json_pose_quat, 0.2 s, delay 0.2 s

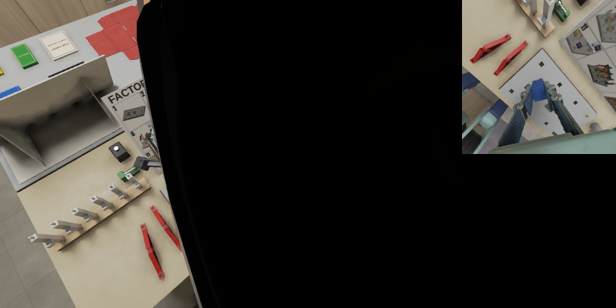R 409 -110 133, 0 0 -100, 89 -45 0, 27. Base. Camera 251 -55 741, 24 -32 -92, -63 -77 10
{"arm": {"position": [0.409, -0.110, 0.133], "rotation": [0.000, -0.851, -0.526, 0.002], "gripper": 0.027}, "base": [0.000, 0.000, 0.000]}

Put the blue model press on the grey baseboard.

{"arm": {"position": [0.402, -0.125, 0.086], "rotation": [0.000, -0.715, -0.699, -0.001], "gripper": 0.000}}
